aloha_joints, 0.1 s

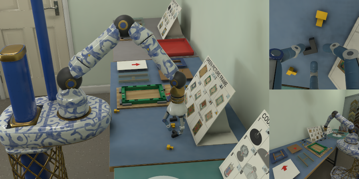R joints -13 45 -30 101 32 43 -18, 531 -77 37, 0 0 -100, 96 -28 0, 43, tips 0 -30 147, 25 15 147, -26 15 146. Torso joints 589. Base. Camera 287 -1356 901, 4 89 -45, 100 -6 -4
[-0.226, 0.787, -0.527, 1.760, 0.557, 0.748, -0.307, 0.30, 0.000, -0.030, 0.147, 0.025, 0.015, 0.147, -0.026, 0.015, 0.146, 0.589, 0.000, 0.000, 0.000]

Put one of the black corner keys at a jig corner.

[-0.221, 0.797, -0.520, 1.759, 0.562, 0.737, -0.312, 0.25, 0.000, -0.024, 0.147, 0.020, 0.012, 0.147, -0.022, 0.013, 0.146, 0.589, 0.000, 0.000, 0.000]
